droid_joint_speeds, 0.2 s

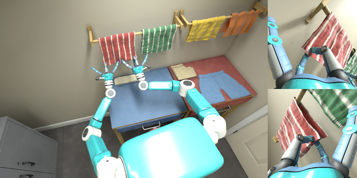R joints 72 26 -66 83 -48 -72 -79, 664 -68 1152, 87 -1 49, 49 1 -87, 0, tips 0 -1 119, 97 0 107, 0 12 120, -84 0 117. L joints 52 25 -36 84 -65 -35 -80, 688 132 1147, 85 -16 49, -49 7 87, 0, tips 0 0 118, 98 0 107, 0 -13 120, -85 0 117. Torso joints 412. Base. Camera -52 158 1868, 54 -16 -83, -34 -94 -5

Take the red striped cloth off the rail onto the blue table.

[-0.05, 0.10, 0.07, 0.54, 0.15, -0.24, -0.39, 1.00, 0.000, 0.000, 0.000, 0.000, 0.000, 0.000, 0.000, 0.000, 0.000, 0.000, 0.000, 0.000, -0.15, 0.20, 0.00, 0.64, 0.62, -0.18, -0.61, 1.00, 0.000, 0.000, 0.000, 0.000, 0.000, 0.000, 0.000, 0.000, 0.000, 0.000, 0.000, 0.000, 0.000, 0.000, 0.000, 0.00]
